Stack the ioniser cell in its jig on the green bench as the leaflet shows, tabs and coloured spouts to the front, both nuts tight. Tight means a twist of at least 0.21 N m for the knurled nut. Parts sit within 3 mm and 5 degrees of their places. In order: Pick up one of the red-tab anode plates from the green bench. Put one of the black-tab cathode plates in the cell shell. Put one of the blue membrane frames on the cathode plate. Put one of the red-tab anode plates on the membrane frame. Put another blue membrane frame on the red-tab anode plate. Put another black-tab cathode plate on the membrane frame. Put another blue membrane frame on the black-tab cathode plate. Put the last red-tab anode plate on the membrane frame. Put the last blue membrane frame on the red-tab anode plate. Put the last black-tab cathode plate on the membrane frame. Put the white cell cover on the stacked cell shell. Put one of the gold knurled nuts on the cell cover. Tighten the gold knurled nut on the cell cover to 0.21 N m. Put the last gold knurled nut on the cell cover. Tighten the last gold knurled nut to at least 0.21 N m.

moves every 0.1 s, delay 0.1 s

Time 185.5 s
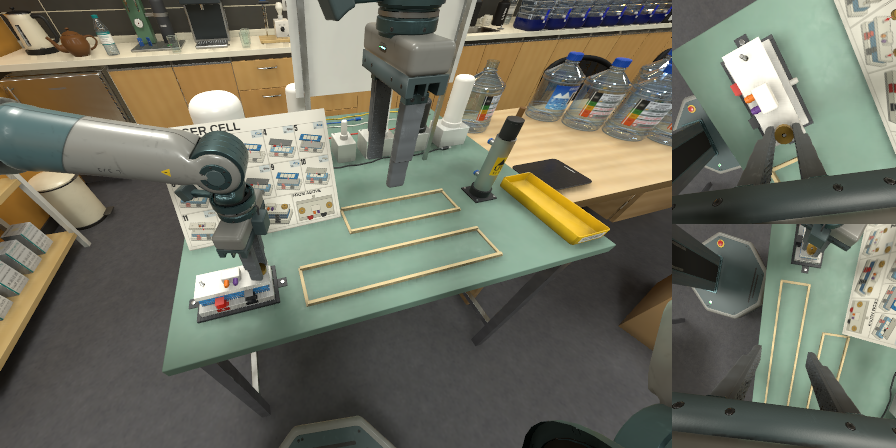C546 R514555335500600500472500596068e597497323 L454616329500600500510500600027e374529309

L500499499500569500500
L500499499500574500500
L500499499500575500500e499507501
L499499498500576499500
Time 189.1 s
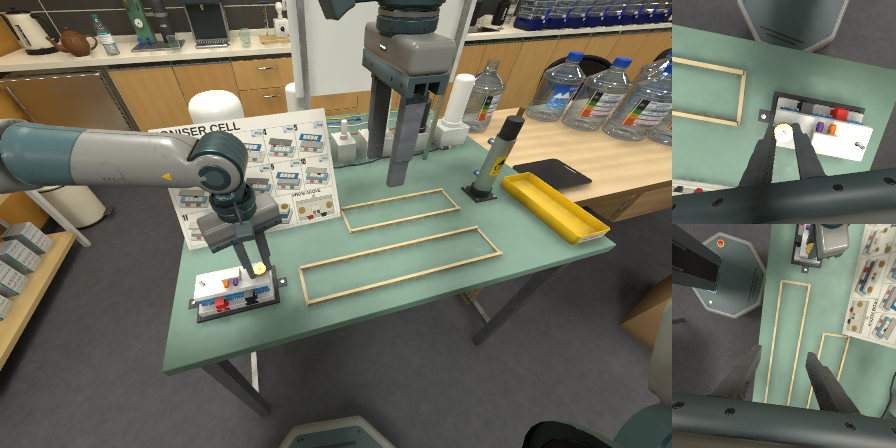C546 R514555335500600500472500596068e597497323 L454616329500600500418500443025e372537309

hold
L500499499500507500500
L500499499500511500500
L500499499500512500500
hold
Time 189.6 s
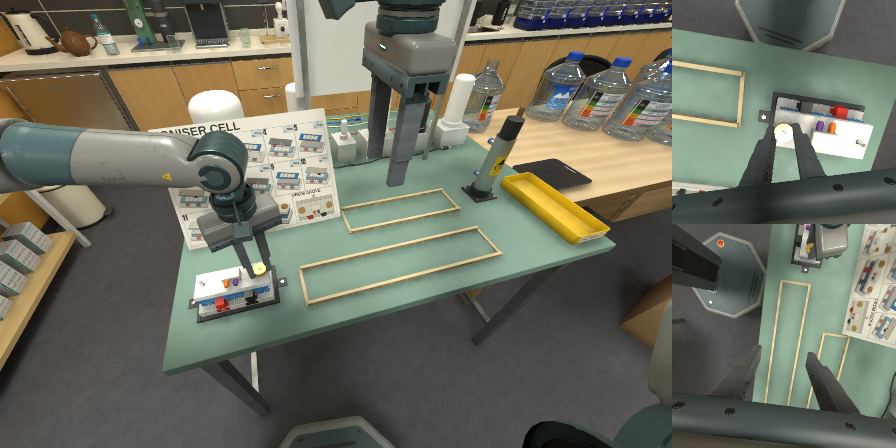C546 R514555335500600500472500596068e597497323 L454616329500600500415500447025e372538309

hold
hold
hold
hold
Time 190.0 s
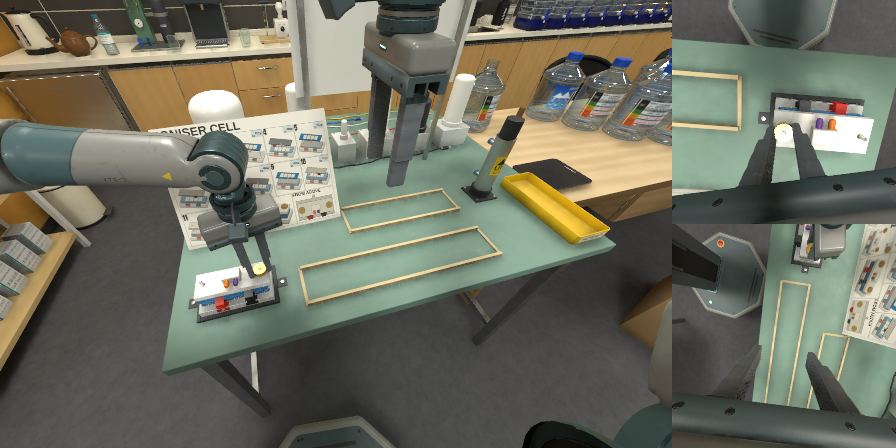C546 R514555335500600500472500596068e597497323 L454616329500600500413500451025e372538309

L499499499500506500500
L499499499500512500500
L499499499500517500500
L499499498500519500500
L499499498500520500500
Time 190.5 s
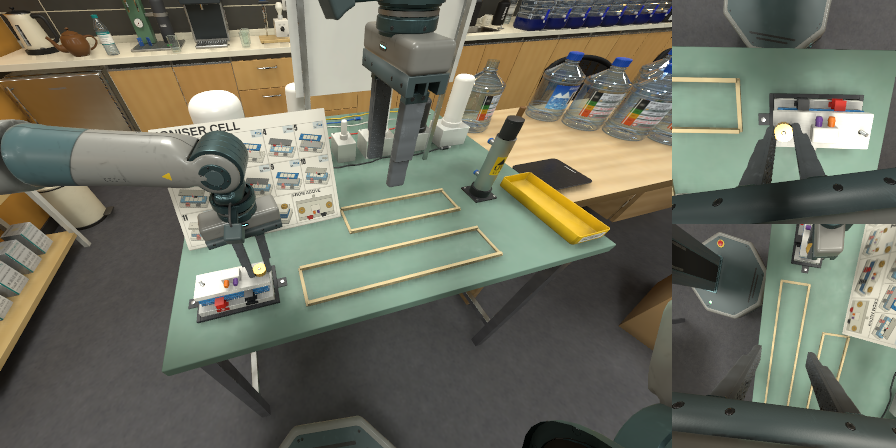C546 R514555335500600500472500596068e597497323 L454616329500600500408500461025e372538309

L499499498500519500500
L499499498500515500500
hold
hold
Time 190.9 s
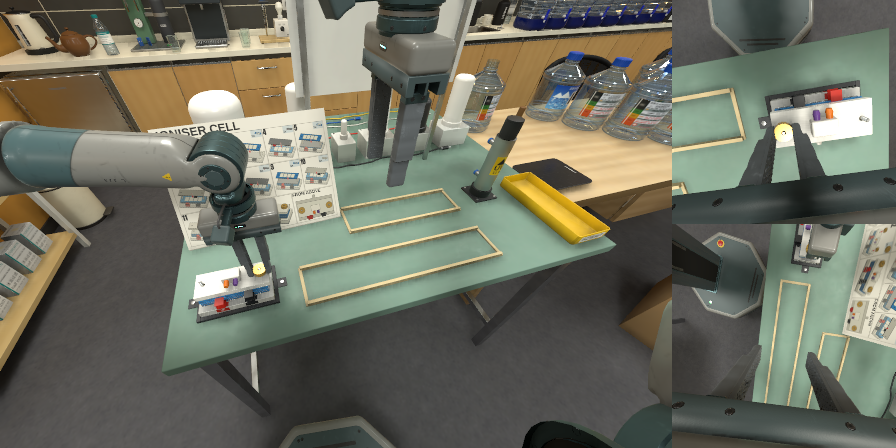C546 R514555335500600500472500596068e597497323 L454616329500600500403500476025e372539309

hold
hold
hold
L500499499500500500500
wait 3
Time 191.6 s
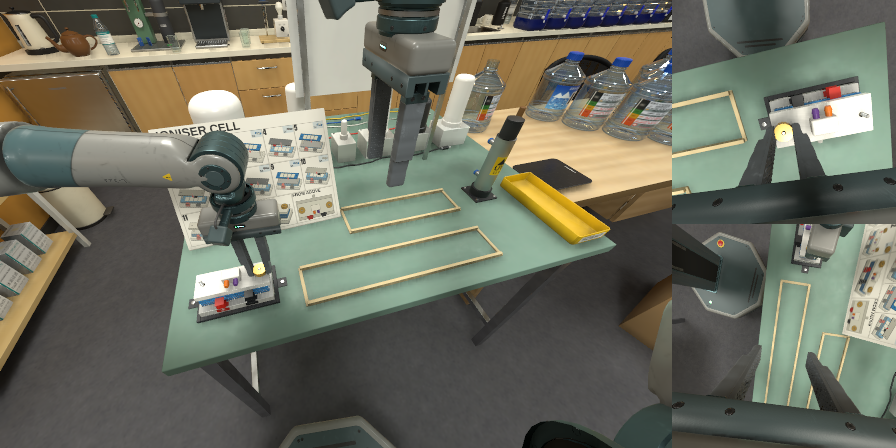C546 R514555335500600500472500596068e597497323 L454616329500600500402500479025e372539309

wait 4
L500499499500500500511
hold
hold
hold
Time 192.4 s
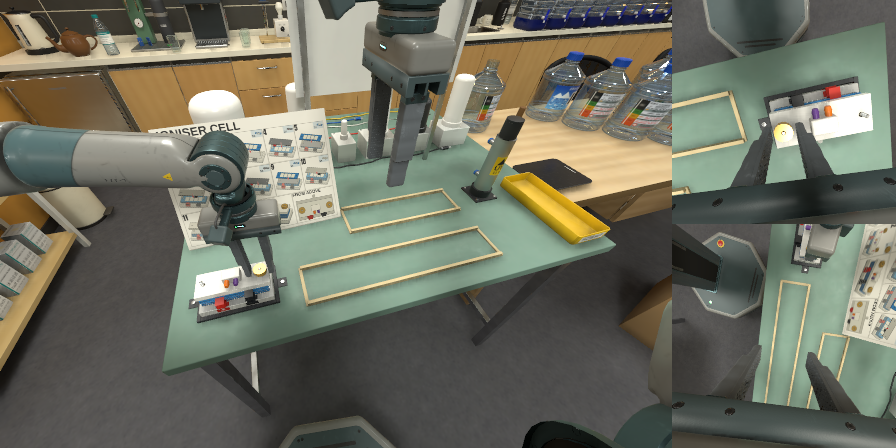C546 R514555335500600500472500596068e597497323 L454616329500600500402500479036e372539309

L500497499
L499489499500501500500
L498477498
L497461498
L494447498
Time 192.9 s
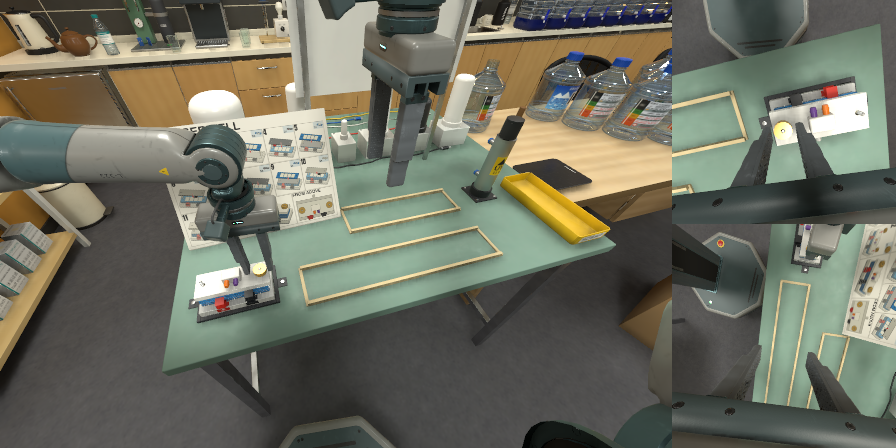C546 R514555335500600500472500596068e597497323 L454611329500600500402500480036e371536308

L491437497e494464487
L487431497e492461483
L483428497e490461480
L480428496e489464478
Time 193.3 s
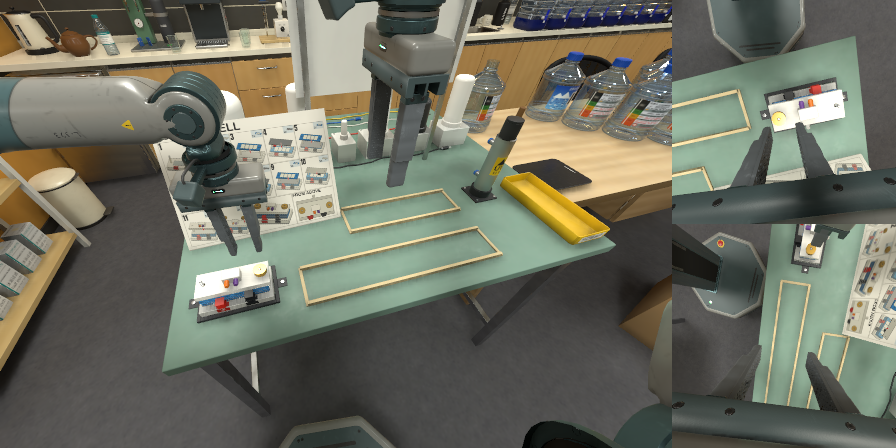C546 R514555335500600500472500596068e597497323 L451594328500600500402500480036e370528305

L478428496e489466477
L478429496e491467477
L478431496
L480436496
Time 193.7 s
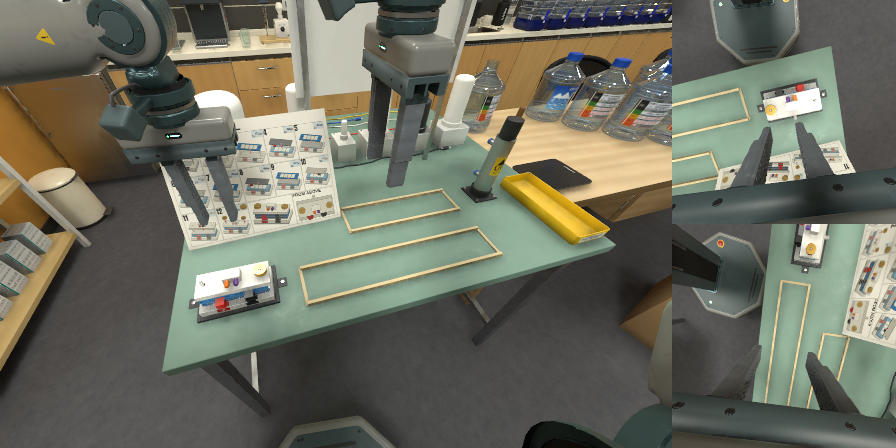C546 R514555335500600500472500596068e597497323 L444572328501600500402501480036e366517298

L483447496
L487460496
L492475497
hold
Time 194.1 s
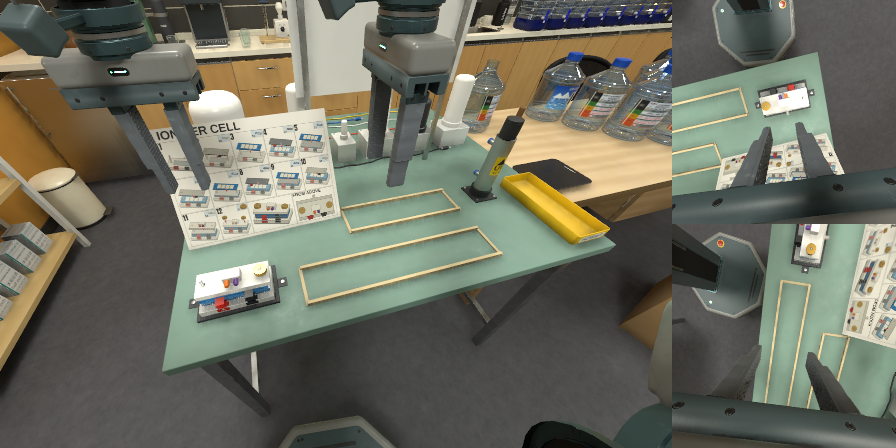C546 R514555335500600500472500596068e597497323 L439556327501600500402501480036e364509292

L499495499
hold
hold
hold
B499505497
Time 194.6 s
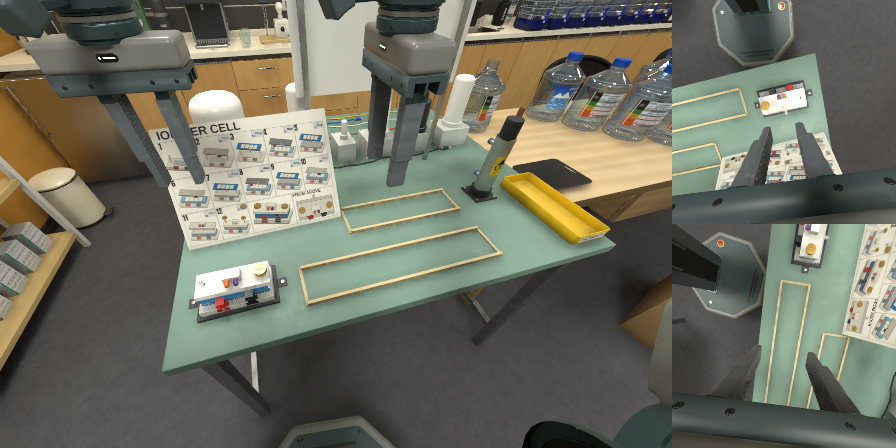C546 R514555335500600500472500596068e597497323 L439555327500600500402500480036e364509292

B497512491
B495522485
B494530480
B493539474
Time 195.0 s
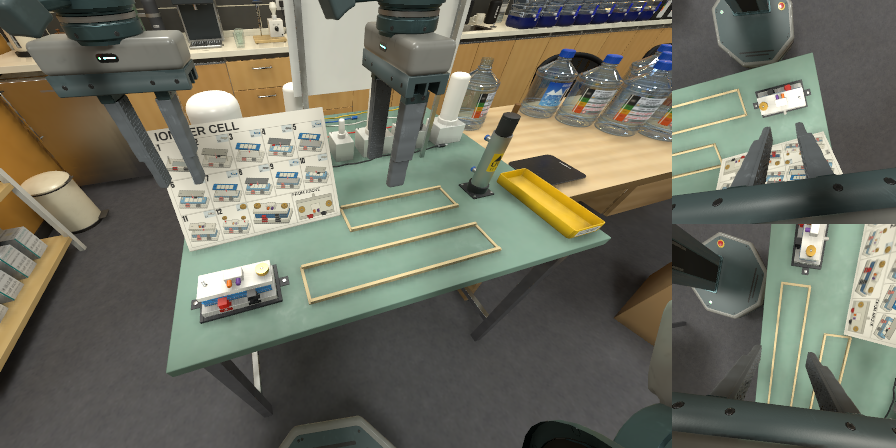C546 R514555335500600500472500596068e596497323 L438555327500600500402500480036e363508292

B491546469
B490552464
B489558460
B489563456
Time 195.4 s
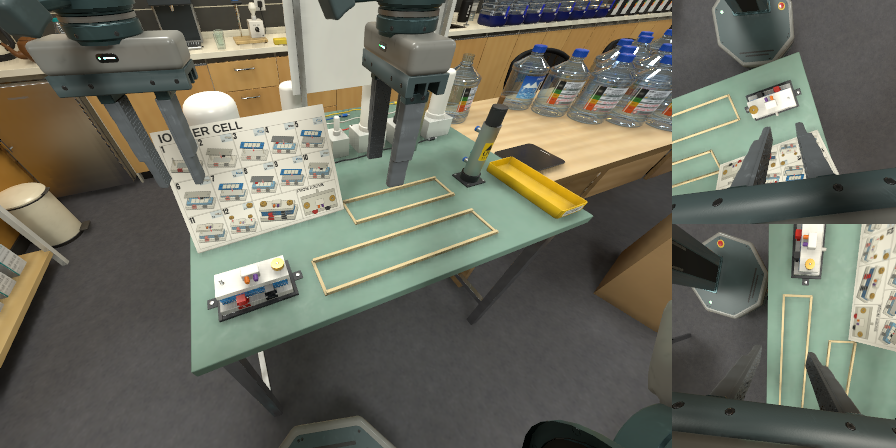C546 R514555335500600500472500596068e598497326 L439555327500600500402500480036e366509291

B488568454
B488571452
B488573450
B488574449
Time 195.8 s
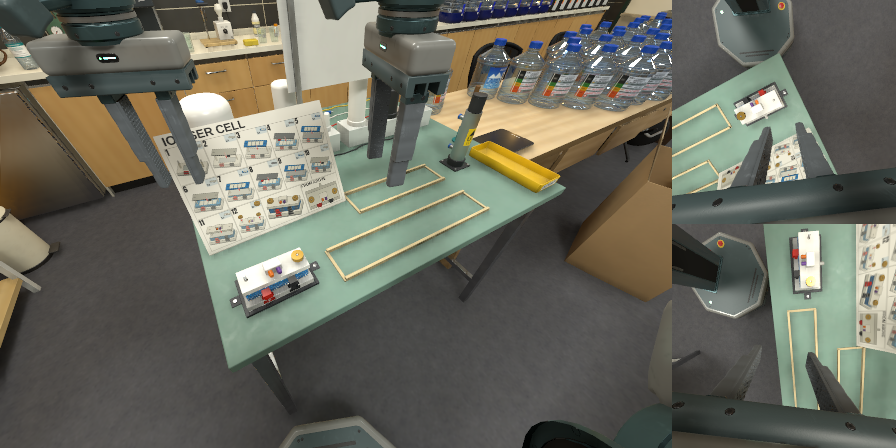C545 R514555335500600500472500596068e599497327 L439555327500600500402500480036e366509291

B487574450
B487572451
B488570452
B488567454
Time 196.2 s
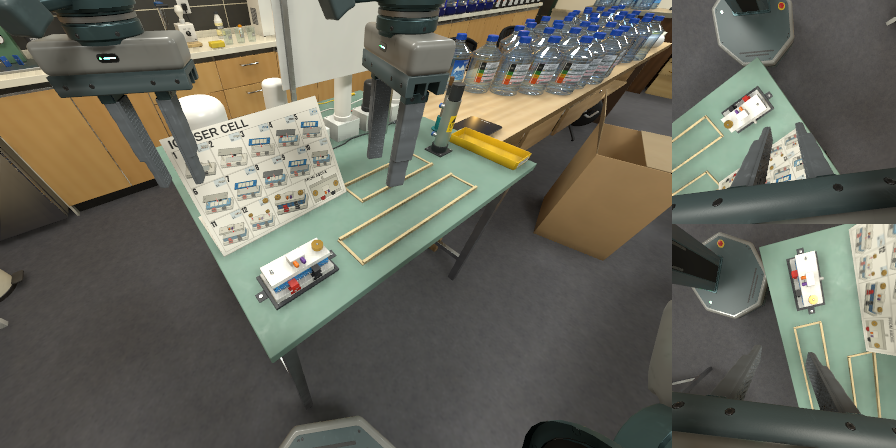C545 R514555335500600500472500596068e599497327 L439555327500600500402500480036e367509291

B489563457
B489557461
B491550465
B491543470
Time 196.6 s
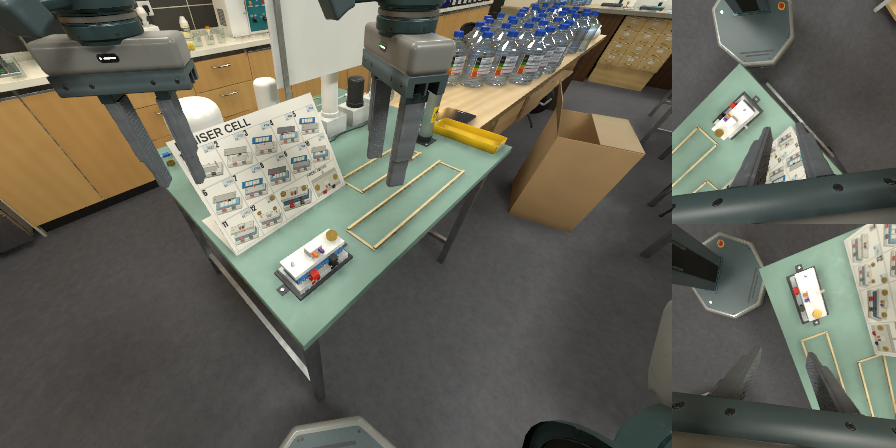C545 R514555335500600500472500596068e598497324 L439555327501600500402500480036e365509292

B493536475
B494528481
B496520487
B498511493
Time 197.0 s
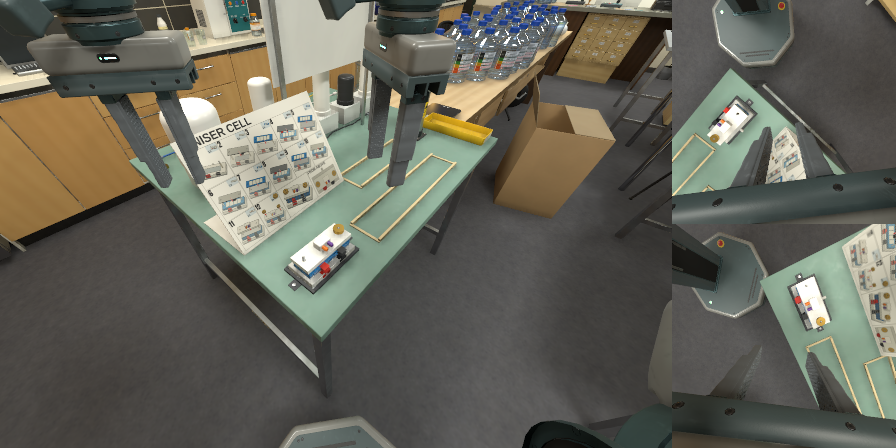C545 R514555335500600500472500596068e598497323 L439555327501600500402500480036e365509292

B501505497
B504507497
B509515494
B514525490
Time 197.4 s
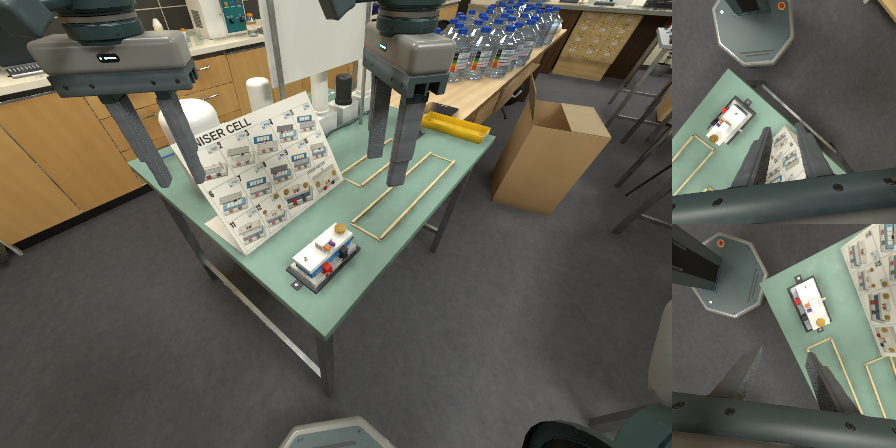C545 R514555335500600500472500596068e596497324 L438554327500600500402500480036e363509292

B519533487
B523541484
B527547481
B530552478
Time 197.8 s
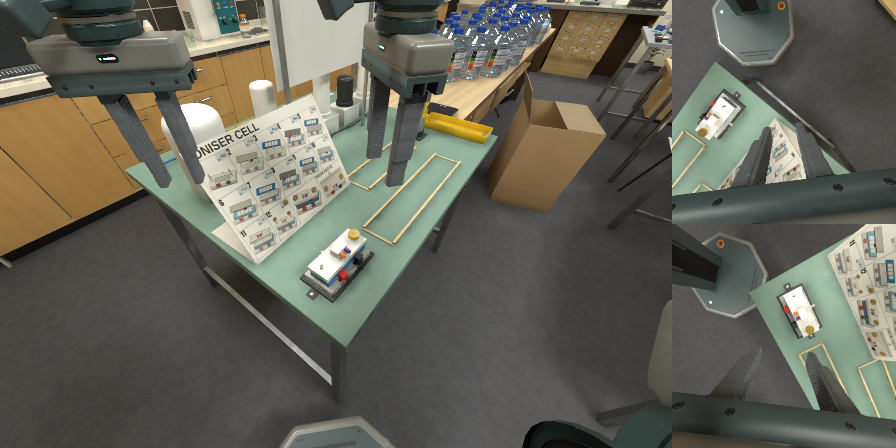C545 R514555335500600500472500596068e597497324 L438555327500600500402500480036e364509292

B533556476
B535560475
B537563475
B537564474
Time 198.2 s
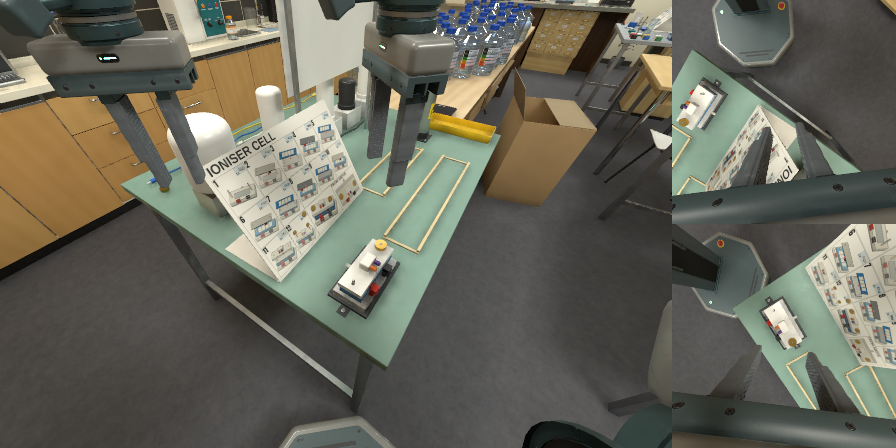C545 R514555335500600500472500596068e597497323 L439555327500600500402500480036e364509292

B537563474
B536562475
B535559476
B532555477
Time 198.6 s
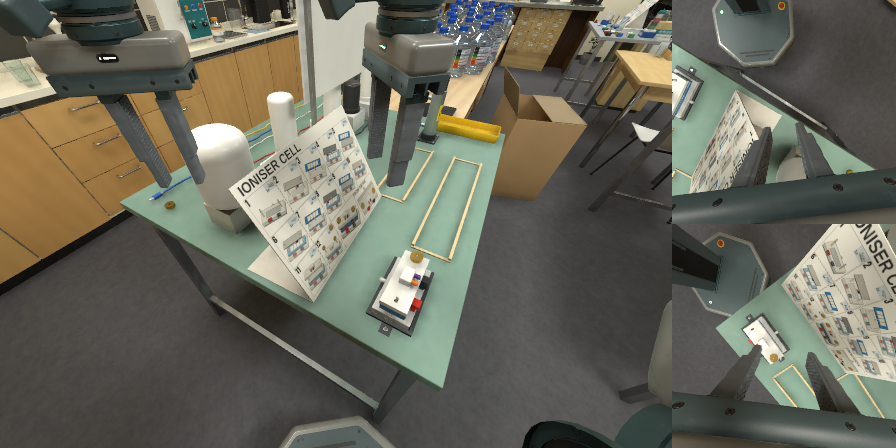C546 R514555335500600500472500596068e598497323 L439555327500600500402500480036e365509292

B529550479
B526545482
B522538485
B517530488
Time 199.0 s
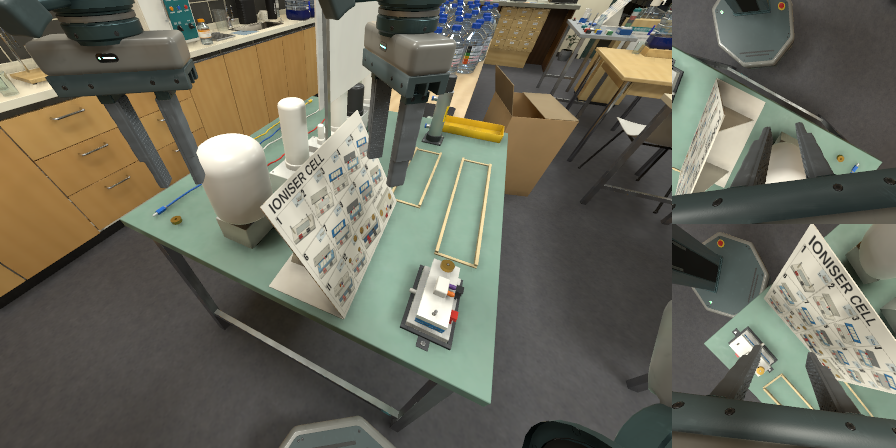C546 R514555335500600500472500596068e598497323 L439555327501600500402500480036e365509292

B512522491
B507513494
hold
hold
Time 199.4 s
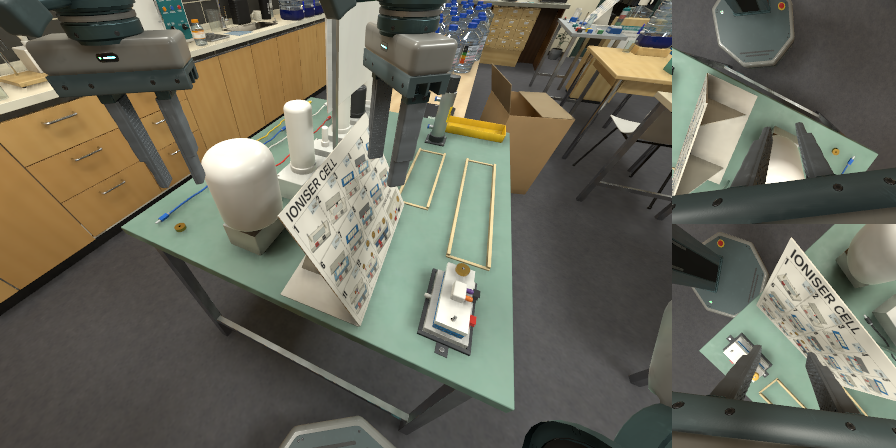C546 R514555335500600500472500596068e599497323 L439555327501600500402501480036e365508291

hold
hold
hold
hold
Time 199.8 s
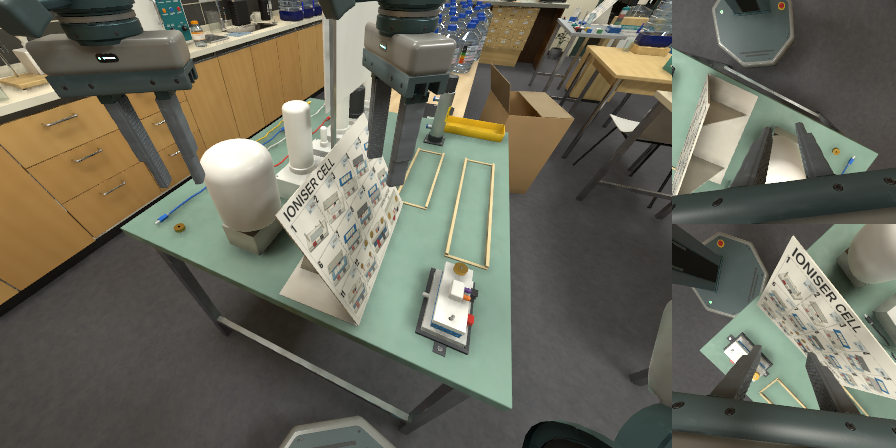C546 R514555335500600500472500596068e597497323 L439555327500600500402500480036e364509292

hold
hold
L493506502500493500504
L484514505500485500500
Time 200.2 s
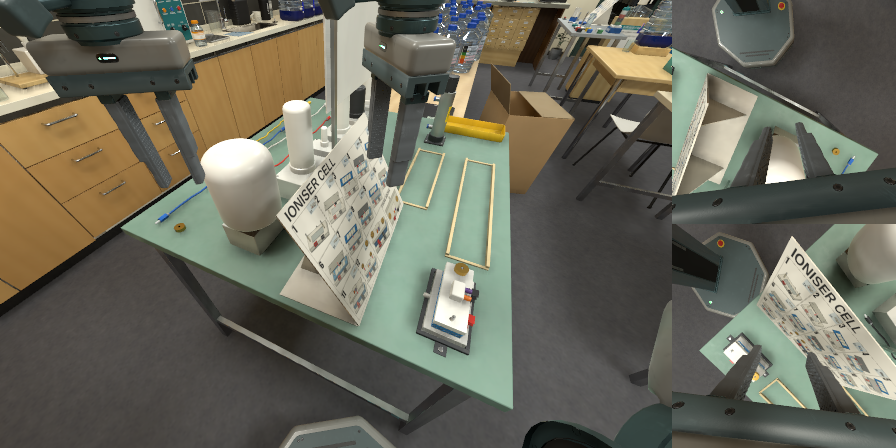C546 R514555335500600500472500596068e597497323 L438555327500600500402500479040e364509292

L471526510500474500500
L460535514500465500500
L453542517500458500500e472524480
L449546519500453500500
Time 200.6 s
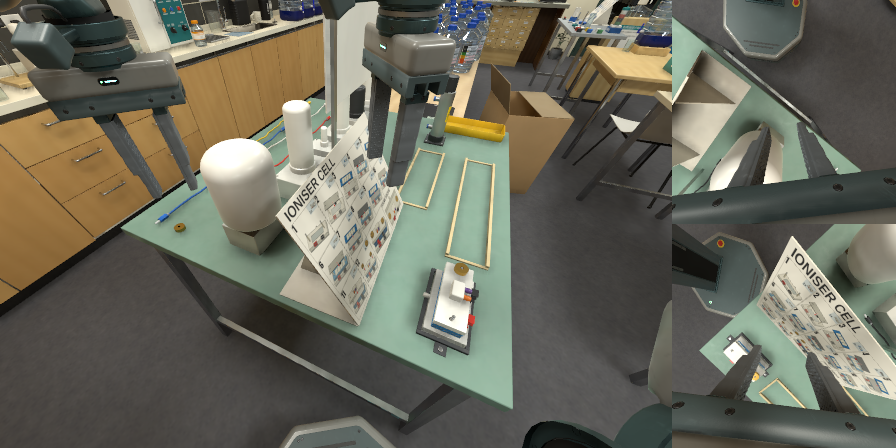C546 R514555335500600500472500596068e597497323 L428564331501600499413500450040e357515288

L448547522501451500500
L449548524501450501500
L451549528501449501500
L453549531500449501500e487523492
